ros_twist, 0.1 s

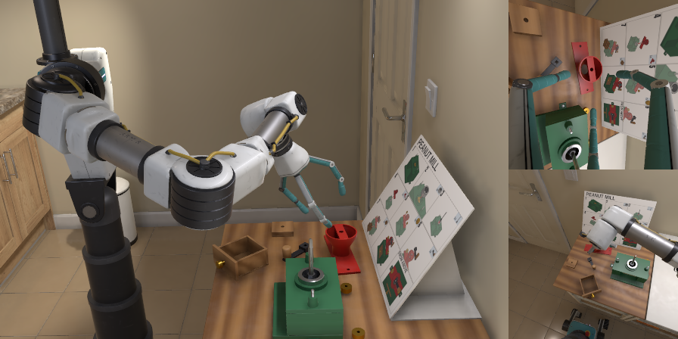R 564 -43 154, 48 16 -86, 76 -55 33, 103, tips 0 -58 199, 50 29 199, -50 29 199. Camera 430 -1231 779, -2 92 -40, 100 0 -6

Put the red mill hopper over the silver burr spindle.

twist: {linear: {x: 0.011, y: 0.041, z: -0.056}, angular: {x: 0.05, y: -0.18, z: -0.04}}
gripper: {position: 0.104}
thumb: {thumb_x: 0.000, thumb_y: 0.000, thumb_z: 0.000}
index: {index_x: 0.000, index_y: 0.000, index_z: 0.000}
middle: {middle_x: 0.000, middle_y: 0.000, middle_z: 0.000}
